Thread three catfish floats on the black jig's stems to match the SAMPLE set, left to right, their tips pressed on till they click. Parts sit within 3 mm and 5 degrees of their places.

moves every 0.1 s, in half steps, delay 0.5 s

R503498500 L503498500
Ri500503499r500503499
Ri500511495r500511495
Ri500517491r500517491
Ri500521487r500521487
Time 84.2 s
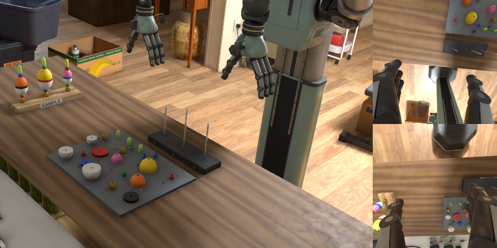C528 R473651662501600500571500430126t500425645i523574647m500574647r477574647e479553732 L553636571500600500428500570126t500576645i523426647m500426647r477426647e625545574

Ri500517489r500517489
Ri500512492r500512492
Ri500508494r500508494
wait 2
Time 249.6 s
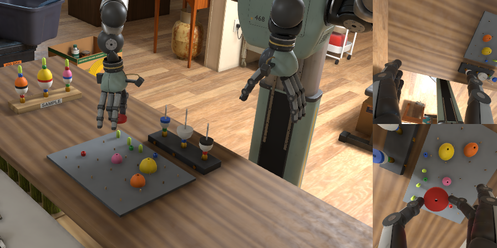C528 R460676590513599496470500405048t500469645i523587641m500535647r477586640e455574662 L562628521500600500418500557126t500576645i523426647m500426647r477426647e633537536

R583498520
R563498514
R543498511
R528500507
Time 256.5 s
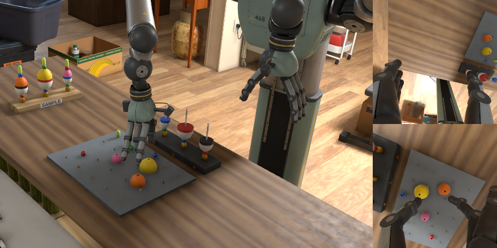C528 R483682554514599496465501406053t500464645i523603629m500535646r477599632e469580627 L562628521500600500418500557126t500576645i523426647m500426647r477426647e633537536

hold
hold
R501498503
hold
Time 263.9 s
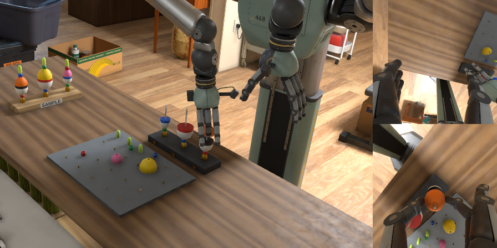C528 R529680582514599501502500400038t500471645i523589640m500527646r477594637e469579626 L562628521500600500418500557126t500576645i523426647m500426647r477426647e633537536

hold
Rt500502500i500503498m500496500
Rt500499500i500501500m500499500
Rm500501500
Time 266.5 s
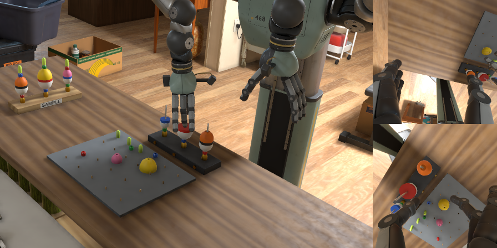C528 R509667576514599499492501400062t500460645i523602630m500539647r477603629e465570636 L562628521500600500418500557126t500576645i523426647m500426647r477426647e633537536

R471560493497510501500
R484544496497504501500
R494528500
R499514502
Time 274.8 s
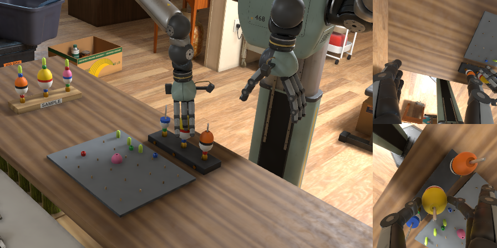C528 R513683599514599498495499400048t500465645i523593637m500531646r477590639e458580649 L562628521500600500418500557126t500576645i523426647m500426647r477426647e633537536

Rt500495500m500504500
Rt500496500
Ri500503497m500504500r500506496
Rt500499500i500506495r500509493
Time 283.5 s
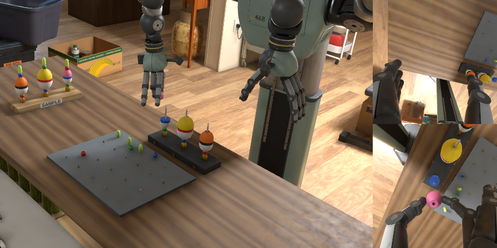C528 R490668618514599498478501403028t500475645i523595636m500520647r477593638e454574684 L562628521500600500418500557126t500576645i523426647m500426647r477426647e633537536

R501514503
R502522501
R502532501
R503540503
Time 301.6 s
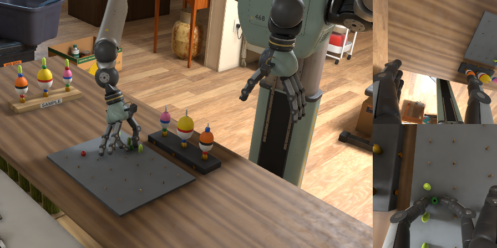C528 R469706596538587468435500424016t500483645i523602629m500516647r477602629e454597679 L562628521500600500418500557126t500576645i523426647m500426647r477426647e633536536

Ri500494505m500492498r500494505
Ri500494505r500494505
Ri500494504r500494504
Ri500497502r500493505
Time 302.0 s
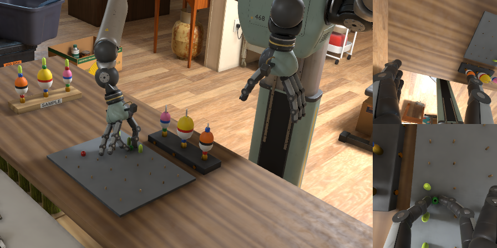C528 R469706596538587468435500424012t500485646i523602629m500515647r477602629e454597679 L562628521500600500418500557126t500576645i523426647m500426647r477426647e633536536

R502496501m500492497r500493504
R502490501i500497502
R502478501r500496503
R503468499
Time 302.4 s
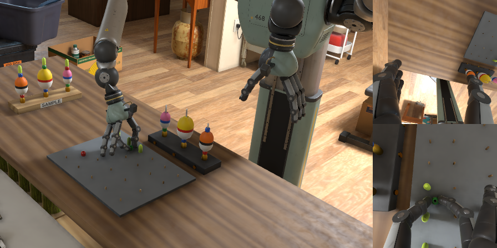C528 R469706596538587468435500424011t500485645i523596635m500514647r477597634e454597679 L562628521500600500418500557126t500576645i523426647m500426647r477426647e633536536

R506456500
R508446501500498500500
R513438501500490500500
R519434501500480500500
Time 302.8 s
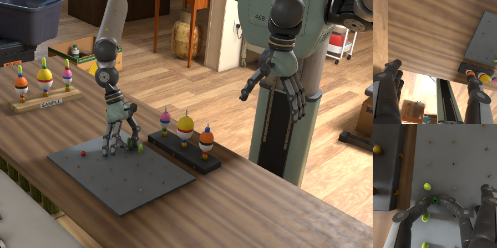C528 R469706596538587468435500424011t500485645i523592637m500514647r477589639e454596679 L562628521500600500418500557126t500576645i523426647m500426647r477426647e633536536

R526434500500472500500
R532436500501468498500e496470477
R534438501501464498500e495466470
R536438501502464501500e495466468
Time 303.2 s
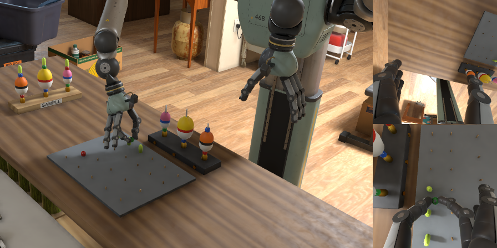C528 R469698596538587468435500424011t500485645i523589639m500514647r477587641e454593683 L562628521500600500418500557126t500576645i523426647m500426647r477426647e633536536

R539438500502464501500e500468463
R540440501500464500500e501468464
R543444500500466500500
R549450502503470499500
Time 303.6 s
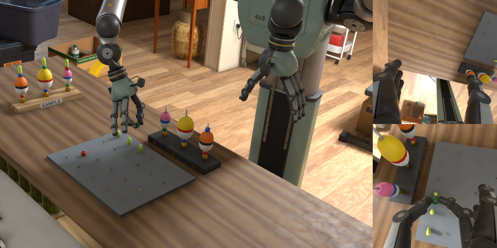C528 R474685596542587473448500415011t500485645i523589639m500514647r477587641e454587682 L562628521500600500418500557126t500576645i523426647m500426647r477426647e633537536

R559466504501476498500
R567482505500482500500
R567492505
R562498505
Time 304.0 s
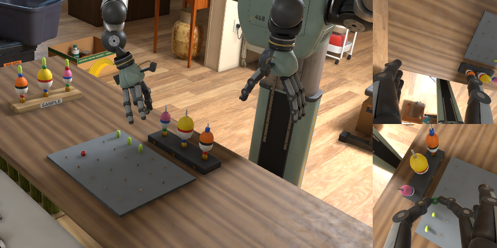C528 R482670597548587487475500403011t500485645i523589639m500514647r477587641e454580677 L562628521500600500418500557126t500576645i523426647m500426647r477426647e633537536

R554498504
R543498504
R529498503
R518498503499500497500
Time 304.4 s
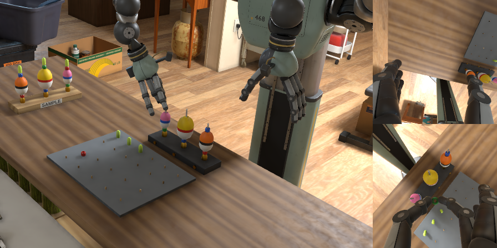C528 R494662598550587497494500400011t500485645i523589639m500514647r477587641e454576672 L562628521500600500418500557126t500576645i523426647m500426647r477426647e633537536

R510498502
hold
hold
hold
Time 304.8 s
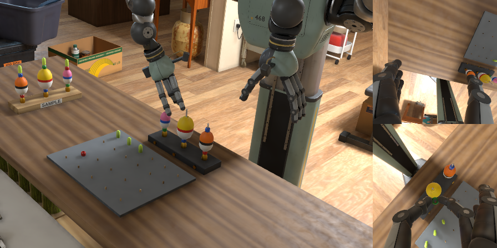C528 R506662598549587498494501400011t500485645i523589639m500514647r477587641e454577670 L562628521500600500418500557126t500576645i523426647m500426647r477426647e633537536

hold
R501500503
hold
hold
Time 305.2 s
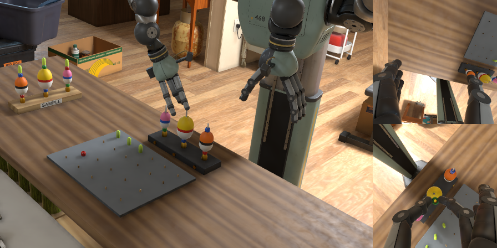C528 R508662598550586497494500400011t500485645i523589639m500514647r477587641e454578670 L562628521500600500418500557126t500576645i523426647m500426647r477426647e633537536

hold
R512502503
R520506504497500501500
R524510505496500500500e501502498
R519514506496500499500
R513514505496500499500
R506514502
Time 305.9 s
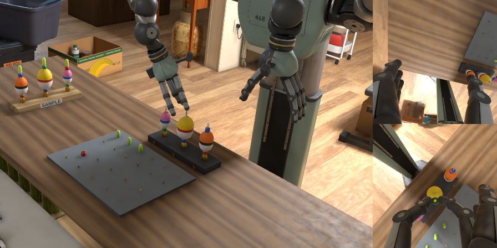C528 R508662599550586497494500400011t500485645i523589639m500514647r477587641e454578671 L562628521500600500418500557126t500576645i523426647m500426647r477426647e633537536

R502514501
R502516501
R501522503
R501528503
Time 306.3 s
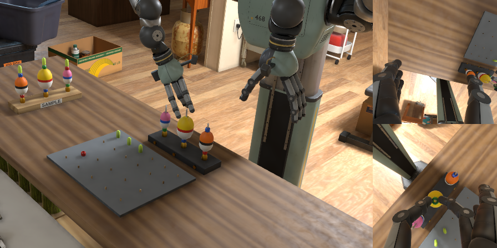C528 R512665599551586496495498400011t500485645i523589639m500514647r477587641e454579671 L562628521500600500418500557126t500576645i523426647m500426647r477426647e633537536

R503526503
R503520503
R501510503
hold
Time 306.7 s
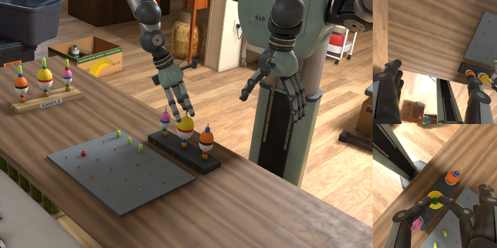C528 R512669599551586495494497400011t500485645i523589639m500514647r477587641e454581671 L562628521500600500418500557126t500576645i523426647m500426647r477426647e633537536

hold
Rt500502499m500496498
Rt500499500m500499500
Rm500501500
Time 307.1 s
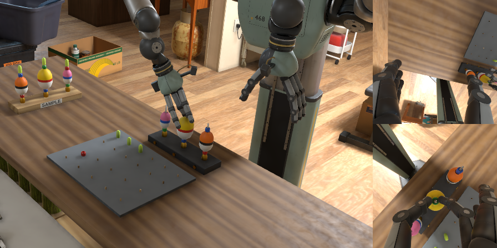C528 R512674599551586495495497400010t500486645i523589639m500514647r477587641e454583670 L562628521500600500418500557126t500576645i523426647m500426647r477426647e633537536

Rt500499500
R502500501t500499500m500501500
Rt500498500m500501500
Rt500495500i500501499m500505500r500501499
Rt500494500i500507495r500508495
Rt500496500i500510493m500503500r500512492
Ri500510492r500512491
Ri500507494r500508493
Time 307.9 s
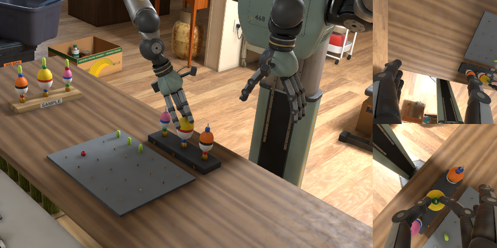C528 R512675600551586495495497400014t500484645i523589639m500516647r477587641e454584669 L562628521500600500418500557126t500576645i523426647m500426647r477426647e633537536

Rm500499499
R502492501i500504496
R502478501i500504496r500507494
R494464500t500499499m500501500
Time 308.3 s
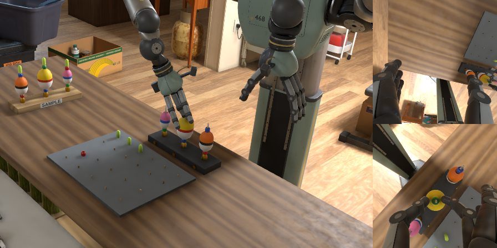C528 R512675600551586495494497400022t500480645i523593637m500520647r477591638e454584669 L562628521500600500418500557126t500576645i523426647m500426647r477426647e633537536

R480452496
R456452491i500507494r500502498e502472507
R426468486502504501500t500499500e500474504
R404484481502512501500i500504496e504486501
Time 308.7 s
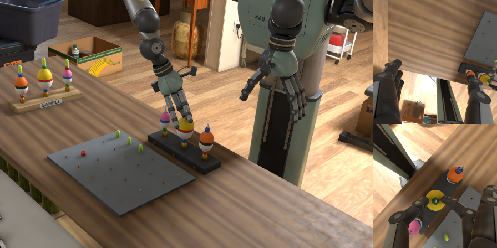C528 R512675600551586495494497400023t500479645i523598633m500520647r477597634e454583669 L562628521500600500418500557126t500576645i523426647m500426647r477426647e633537536

R397498478502518501500e499496502
R396508480502522501500e498502499
R400514482502526501500i500504497e500508494
R400520482502528501500i500504496e500510489
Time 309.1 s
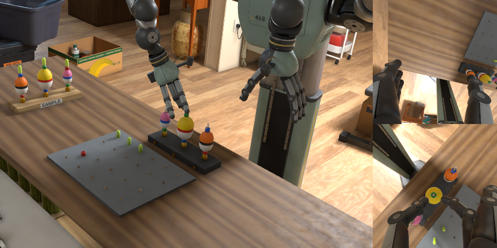C528 R507665598551586494494497400024t500478645i523598633m500520646r477603629e454579672 L562628521500600500418500557126t500576645i523426647m500426647r477426647e633537536

R400524482501530503500e499508487
R404532481501530503500i500503497
R406542482501530503500i500502498
R410550484502530501500
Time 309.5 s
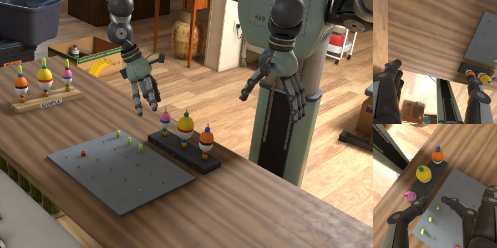C528 R485664594550586489482498402024t500478645i523599632m500520646r477603629e454577673 L562628521500600500418500557126t500576645i523426647m500426647r477426647e633537536

R414556483502528501500
R420560484501526503500
R427560484499524502500i500502498
R442556488499518502500
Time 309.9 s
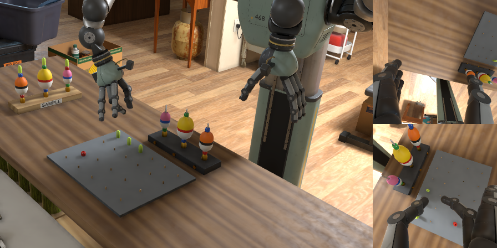C528 R462669589547586479461499408024t500478645i523599632m500520646r477603629e454580671 L562628521500600500418500557126t500576645i523426647m500426647r477426647e633536536

R460554493499512502500
R480542496i500502498
R494528500
R500514500
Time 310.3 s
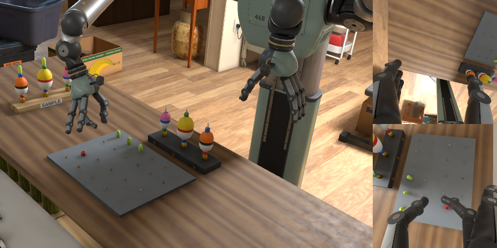C528 R443682585542586472442501418024t500478645i523599633m500520646r477603629e454587663 L562628521500600500418500557126t500576645i523426647m500426647r477426647e633536536

hold
hold
hold
hold
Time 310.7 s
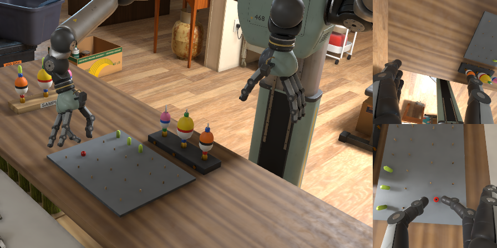C528 R433693583539586468435501424024t500478645i523597634m500520646r477603629e457595655 L562628521500600500418500557126t500576645i523426647m500426647r477426647e633536536

hold
R504496501
hold
R504496501
hold
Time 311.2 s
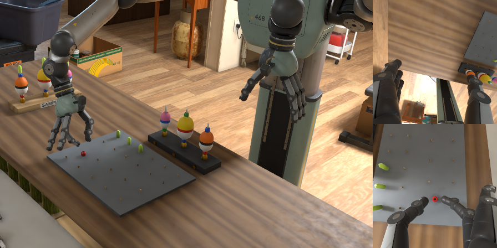C528 R432695583538586467435500424024t500478645i523596635m500520646r477603629e457597654 L562628521500600500418500557126t500576645i523426647m500426647r477426647e633536536

hold
R504510501
R504522501
R506530500
R504532500
R504530501
R503524503
R504514501e505510487
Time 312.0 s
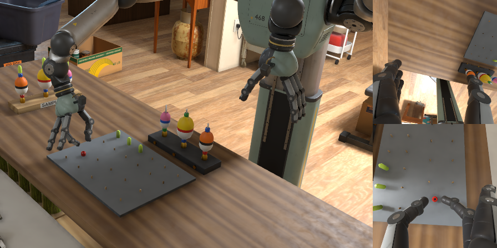C528 R432695583538586467435500424024t500478645i523596635m500520646r477603629e457597654 L562628521500600500418500557126t500576645i523426647m500426647r477426647e633536536

R504508500
R504502501
hold
Rt500501500i500507494m500499500
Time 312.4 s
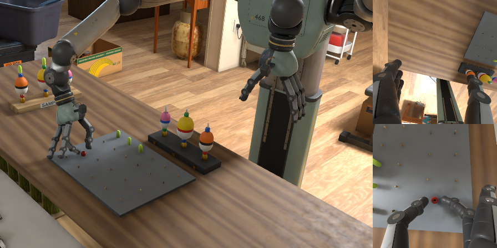C528 R432703583538586467435500424024t500478645i523596635m500520646r477603629e459602651 L562628521500600500418500557126t500576645i523426647m500426647r477426647e633536536

Rt500504500m500495500
hold
Rt500505500m500495500
Rt500505500m500495500
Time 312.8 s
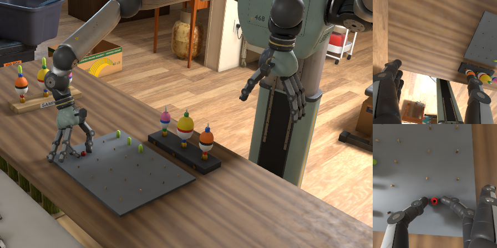C528 R433706583538586467435500424024t500478645i523596635m500520646r477603629e459603650 L562628521500600500418500557126t500576645i523426647m500426647r477426647e633537536

Rt500505500m500495500
Rt500505500m500495500
Rt500506500m500495500
Rt500503499m500497499
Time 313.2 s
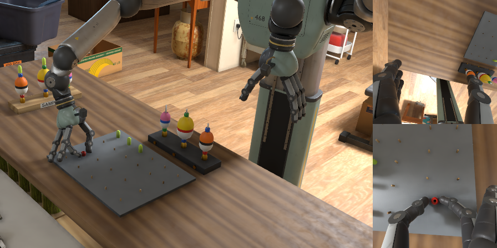C528 R433706583538586468435500424020t500479645i523600632m500517646r477603629e459603650 L562628521500600500418500557126t500576645i523426647m500426647r477426647e633537536

Rt500505498i500499500m500493497r500496504
Ri500497503r500494505
Rt500507497i500496504m500492497r500494505
Rt500507498i500497502r500494505
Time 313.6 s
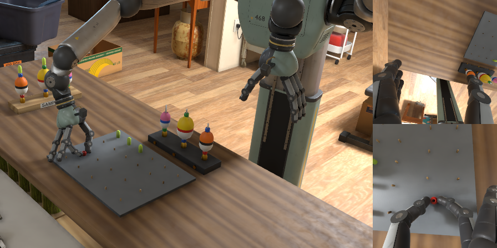C528 R433706583538586468435500424012t500482646i523601631m500512647r477603629e459603650 L562628521500600500418500557126t500576645i523426647m500426647r477426647e633537536

Ri500497502r500494505
Rr500494504
R502498501i500501499r500498501
R502494501
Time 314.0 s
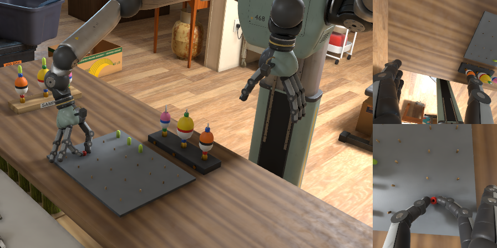C528 R433706583538586468435500424011t500482646i523598634m500511647r477599632e459603650 L562628521500600500418500557126t500576645i523426647m500426647r477426647e633537536

R502486501t500506498m500494498r500498501
R504470501t500505498i500505497r500496502
R506454502r500497502
R516438508500498500500i500505496
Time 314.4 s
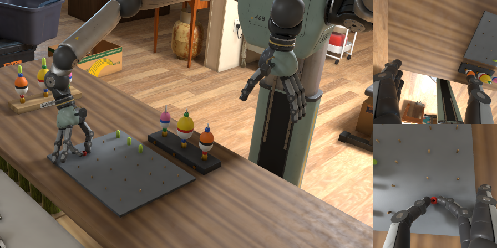C528 R433706583538586468435500424010t500483645i523591639m500511647r477592638e459603650 L562628521500600500418500557126t500576645i523426647m500426647r477426647e633537536

R526426515500494500500r500501500
R542422525500486500500i500500499
R558428534500480500500i500498501
R567432537500478500500t500504499i500496502r500500499e493452545
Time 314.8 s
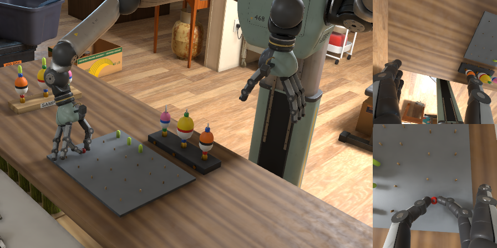C528 R433702583538586467435500424010t500484645i523592638m500512647r477590639e458601652 L562628521500600500418500557126t500576645i523426647m500426647r477426647e633537536

R571436539503474499500e495456539 Le494502498
R573442539501472498500i500498502m500493497e497464535
R577448545501472498500t500505498i500498502m500492497r500500501
R579452544501472498500t500506498i500497502r500498502
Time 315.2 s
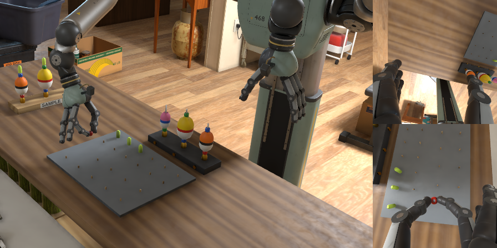C528 R438688586539587469439500421010t500484645i523595636m500512647r477590639e455591662 L562628521500600500418500557126t500576645i523426647m500426647r477426647e633537536

R584466548503474499500m500492497
R586480549501478498500i500497501r500499500
R588490550501480498500r500499500
R586498549501486498500t500505498m500493497r500499500e502502538
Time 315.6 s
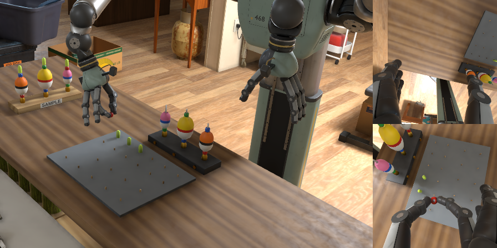C528 R454674596545587478457499410010t500483645i523591638m500511647r477590638e453582674 L562628521500600500418500557126t500576645i523426647m500426647r477426647e633537536

R579498544i500502499r500501500e507504537
R565496537i500503499r500502499e506504533
R550496531t500504499
R535498520i500502499r500501499
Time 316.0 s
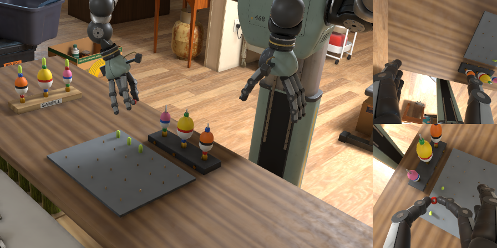C528 R472668606548587487473500404010t500484645i523587640m500511647r477588640e454579684 L562628521500600500418500557126t500576645i523426647m500426647r477426647e633537536

R523500513
R513498505
hold
hold
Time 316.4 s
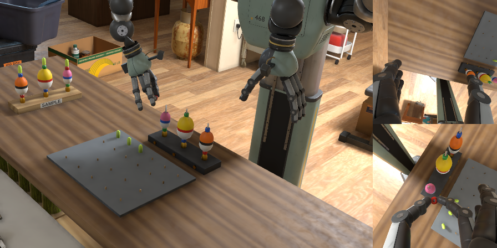C528 R487668615549587489478500402010t500484645i523589639m500512647r477589639e455580693 L562628521500600500418500557126t500576645i523426647m500426647r477426647e633537536

hold
R512502498
R519506495501500498500
R523512492
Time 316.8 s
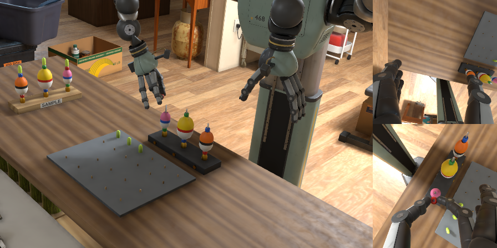C528 R491668617549587489478500403010t500483646i523590638m500511647r477590638e456581696 L562628521500600500418500557126t500576645i523426647m500426647r477426647e633537536

R520518493
R514518497
R506514500500500500500
R504512501
R502514501
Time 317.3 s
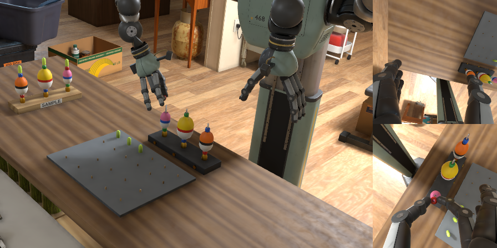C528 R494669617550586490478501403010t500483646i523591638m500511647r477590638e456581695 L562628521500600500418500557126t500576645i523426647m500426647r477426647e633537536

R502522501
R502528501
R502526501
R504520501
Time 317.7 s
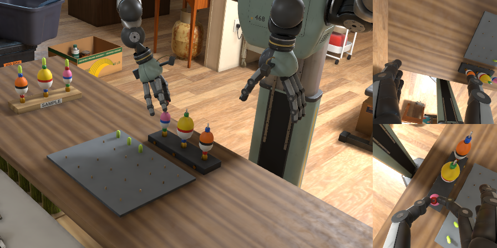C528 R496673616550586490478501402010t500483646i523591638m500511647r477590638e455582693 L562628521500600500418500557126t500576645i523426647m500426647r477426647e633537536

R504510501
hold
R502500501
hold
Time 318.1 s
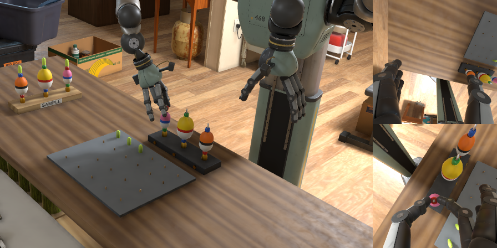C528 R495678616550586490478501402010t500483646i523591638m500511647r477590638e455584691 L562628521500600500418500557126t500576645i523426647m500426647r477426647e633537536

hold
R502502501t500506498i500499500
R502504501t500504498i500499501m500494498r500499501
Rt500501499i500500501m500498499r500499500
R502502501500500500500t500499500i500501500m500501500r500500499
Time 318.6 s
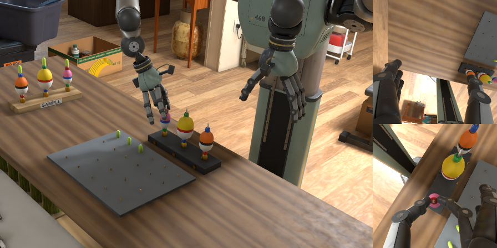C528 R495680616550586490478501402010t500483646i523591638m500511647r477590638e455585691 L562628521500600500418500557126t500576645i523426647m500426647r477426647e633537536

Rr500501500
Rt500499500m500501500
Rt500498500m500501500
R504498501t500496500m500503500
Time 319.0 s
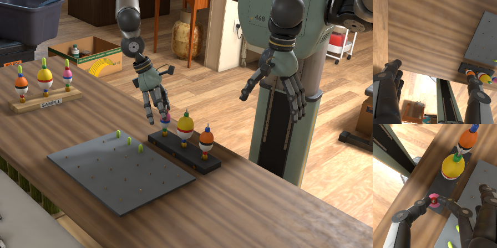C528 R495681616550586490478501402010t500484645i523590639m500512647r477590638e455585690 L562628521500600500418500557126t500576645i523426647m500426647r477426647e633537536

Rt500494500i500507495m500506500r500503497
Rt500497500i500509494r500505496
Rt500499500r500509493
R502496501i500512490r500509493
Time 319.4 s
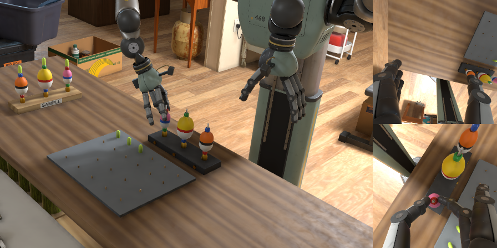C528 R495681616550586490478501402013t500482645i523588641m500513647r477592638e454585690 L562628521500600500418500557126t500576645i523426647m500426647r477426647e633537536

R502484501i500508493
R501470498t500501500i500506494r500503497
R494456493i500504497r500502498
R487448484e499476491
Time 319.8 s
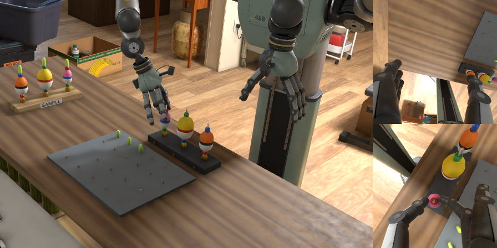C528 R496681616550586490478501402022t500478645i523590639m500518647r477593637e455585690 L562628521500600500418500557126t500576645i523426647m500426647r477426647e633537536

R467462459500502500500
R450486437500504500500
R445526433502508501500
R452558442499512502500
